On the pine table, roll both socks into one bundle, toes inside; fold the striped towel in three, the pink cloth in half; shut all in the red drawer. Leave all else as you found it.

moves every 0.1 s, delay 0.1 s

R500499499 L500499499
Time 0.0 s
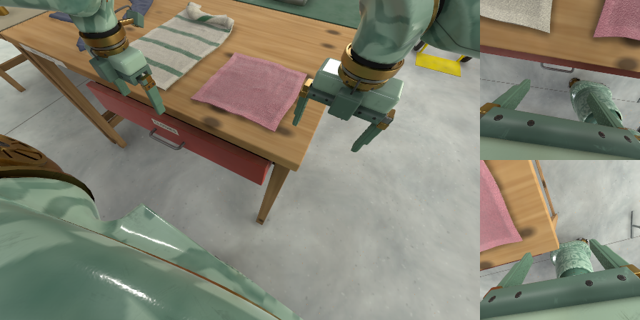C560 R541576310501600501584500446110e593521259 L440581340501600501584500446110e381511300 E532559

R500496499e499493498 L500496499e502490499
R499489499e496480495 L499490499e506472497
R499481498501500500500e492469493 L499482498501500500500e508460495
R499475498e491464491 L499475498e509456494
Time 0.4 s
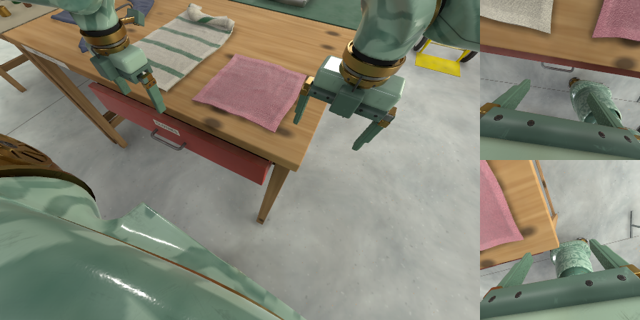C560 R542575311501600501585500447110e592516258 L441580342500600501584500446110e384504301 E532559

R499475499e490467492 L499474499e508460495
R499478500e491472493 L500478500e506466497
R500481500e492475494 L500481500e505471499
R500480500e492475494 L500480500e505471499
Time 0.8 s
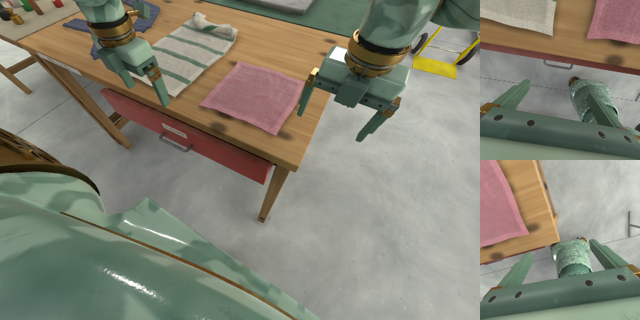C560 R545574316501600501585500447110e591512259 L444579346501600501584500446110e390498303 E532559

R500480500e491476495 L500480500e507470499
R500485500e492479496 L500484500e507473501
R500492500499500500500e493484497 L500491501e507479503
R501498500e496493499 L500498501499500500500e505490503
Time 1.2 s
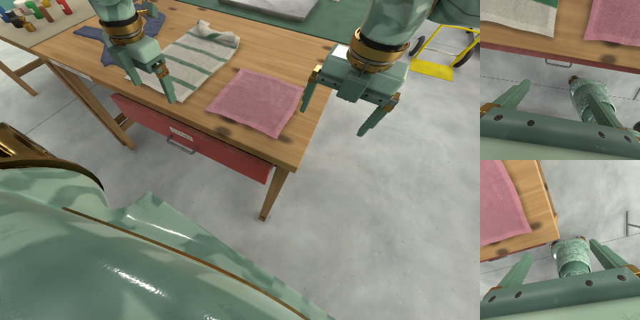C560 R547577320501600501585500447110e590512261 L446581350500600501584500446110e396495308 E532559

R500501500
hold
hold
hold
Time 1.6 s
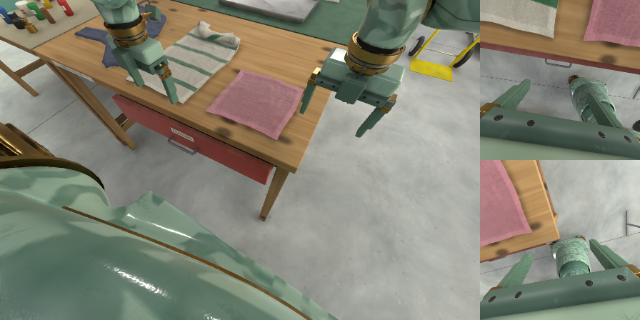C560 R547577320501600500585499447110e589512261 L446582350500600500584500446110e396494308 E532559

L500499499
L499499499500499500500
L496498499500498499500
L493498500500497498500e491505494
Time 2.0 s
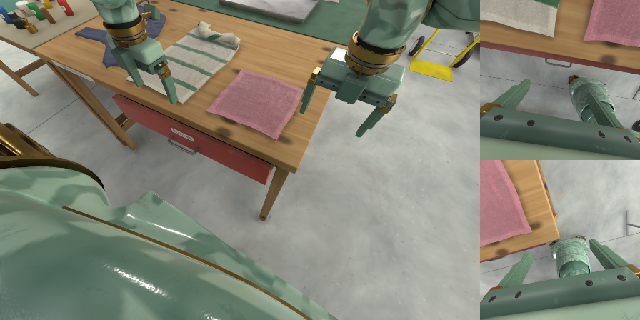C560 R547577320501600500585500447110e589512261 L445581350501600500585499448110e396494307 E532559

L492498500500495498500e488509494
R500499500 L490498499500494498500e486511492
L489499498499493498500e484513491
L490500497498492497500e483516491
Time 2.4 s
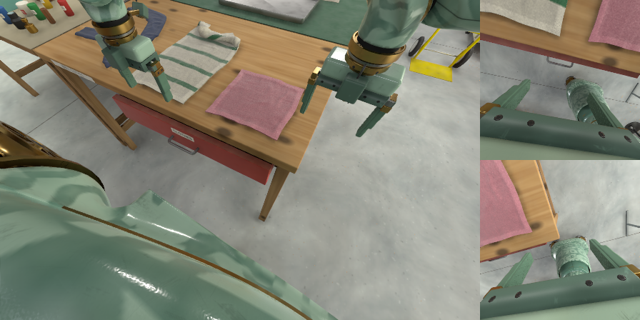C560 R548577320501600500585500447110e590512261 L441581350505600500589496455110e389500304 E532559

L491501497498492496500e483519491
L492503496498493495500e483522491
L495505495497494495500e485526494
L499506494496494495500e487529497
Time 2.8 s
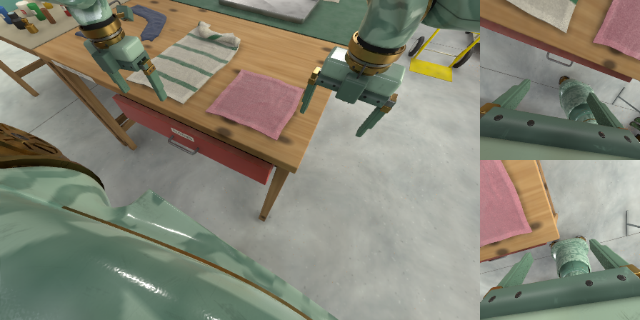C560 R548577320501600500585500447110e590512261 L438583348512599497593487466110e382509300 E532559

L504507495496496495500e490530500
L508507496496498495500e493531503
L512507496495499496500e496531507
L515506496496500497500e500529510
